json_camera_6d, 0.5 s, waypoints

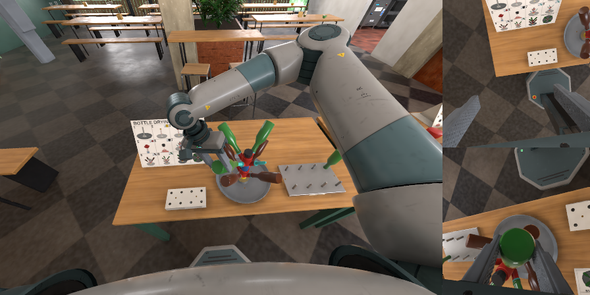R 0 73 534, 36 62 70, -88 -1 47, 52. L -384 -162 257, 0 64 77, 100 -6 5, 128. Base. Camera 818, 0 -64 -77
{"right": {"position": [0.000, 0.073, 0.534], "rotation": [-0.297, 0.786, -0.542, -0.883, -0.010, 0.470], "gripper": 0.052}, "left": {"position": [-0.384, -0.162, 0.257], "rotation": [-0.072, -0.767, 0.638, 0.997, -0.055, 0.046], "gripper": 0.128}, "base": [0.000, 0.000, 0.000]}

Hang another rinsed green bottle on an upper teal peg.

{"right": {"position": [0.027, 0.078, 0.583], "rotation": [-0.293, 0.788, -0.541, -0.884, -0.007, 0.468], "gripper": 0.038}, "left": {"position": [-0.383, -0.162, 0.257], "rotation": [-0.072, -0.767, 0.638, 0.997, -0.054, 0.047], "gripper": 0.128}, "base": [0.000, 0.000, 0.000]}
